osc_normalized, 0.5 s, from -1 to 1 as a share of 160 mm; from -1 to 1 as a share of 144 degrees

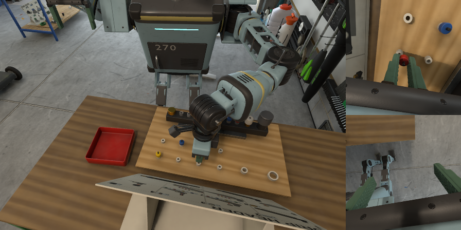R 253 -351 324, 0 0 -100, 0 -100 0, 110. L 596 101 55, 1 0 -100, -99 14 -1, 17. Base. Camera 942 42 629, -67 -5 -74, -7 100 -1

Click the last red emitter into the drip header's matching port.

[0.000, 0.000, 0.000, 0.000, 0.000, 0.000, -1.00, -0.634, -0.025, 0.229, 0.000, 0.000, 0.000, 1.00, 0.000, 0.000, 0.000]
